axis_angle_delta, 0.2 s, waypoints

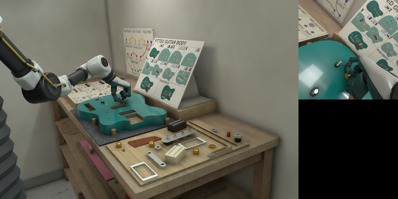R 571 -379 892, 1 0 -100, 76 -65 1, 3, tips 9 34 107, 27 60 108, 7 44 72, -10 42 64, -22 41 58. Base. Camera -585 -780 1272, 93 22 -30, 20 -98 -7

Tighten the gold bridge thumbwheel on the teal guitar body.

position: 0.0 0.0 -0.1; gripper: 0.0; thumb: 0.7 0.2 -0.2; index: -0.6 -0.3 -0.2; middle: 0.0 0.0 -0.1; little: 0.0 0.0 0.0
base: 0.0 0.0 0.0
